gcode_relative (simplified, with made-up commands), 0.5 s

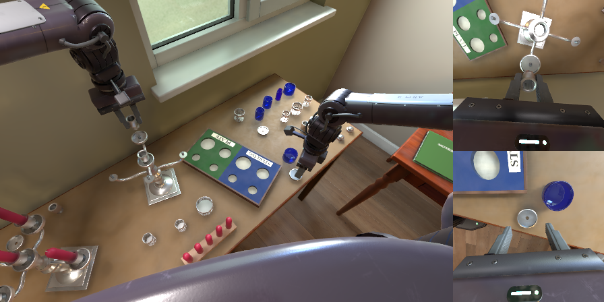R 420 -361 846, 0 0 -100, 74 -67 0, 62. L 579 145 1046, -1 0 -100, -30 95 0, 25. Base. Camera 126 -19 1498, 54 -13 -83, -24 -97 0

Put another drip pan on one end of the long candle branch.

T1 G91 G1 X0.4 Y2.3 Z1.0
T2 G91 G1 X-0.1 Y1.5 Z-0.7 A0.0 B0.0 C0.0 S15.2
